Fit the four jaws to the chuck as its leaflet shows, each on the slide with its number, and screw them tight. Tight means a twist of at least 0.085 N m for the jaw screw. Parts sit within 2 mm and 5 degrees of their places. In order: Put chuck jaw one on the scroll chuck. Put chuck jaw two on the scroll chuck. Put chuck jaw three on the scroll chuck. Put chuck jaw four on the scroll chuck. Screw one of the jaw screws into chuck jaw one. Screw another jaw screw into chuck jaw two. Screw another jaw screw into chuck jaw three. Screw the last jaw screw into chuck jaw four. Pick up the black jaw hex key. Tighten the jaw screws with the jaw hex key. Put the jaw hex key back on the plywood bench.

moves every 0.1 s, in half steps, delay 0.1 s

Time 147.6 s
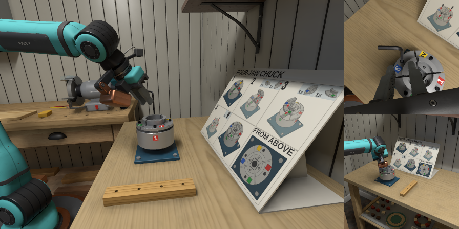C516 R477531394544579542579487441024

R498506504
R498502501502504499500
hold
hold
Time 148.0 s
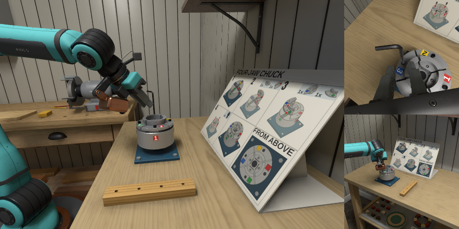C516 R477533395549576542574490433024

hold
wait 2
R501500501504504502500
R504504504507506505500
R510512507510510507500
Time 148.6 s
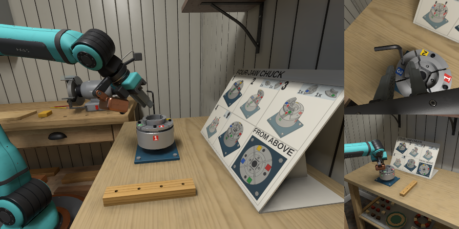C516 R478534395549576543573491432024

R515518510510512510500
R514518511
R510516510
R504510507
